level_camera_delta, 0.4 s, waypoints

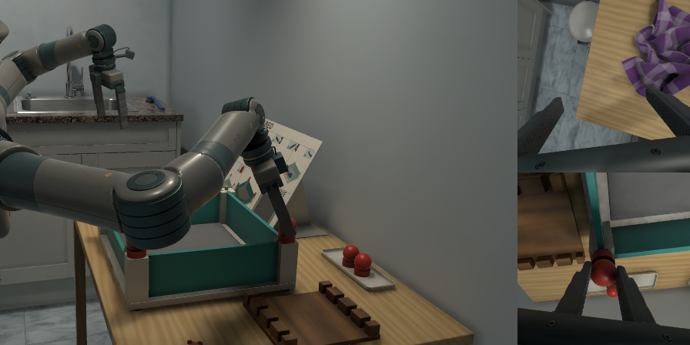R 82 420 1199, 40 90 16, -15 -11 98, 37. L -449 326 1873, 6 97 24, 68 13 -72, 128. Base. Camera 565, 1 25 97, 100 -5 0

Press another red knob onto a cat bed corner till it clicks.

R498500500499501502490 L502500500500500500500 B500499500
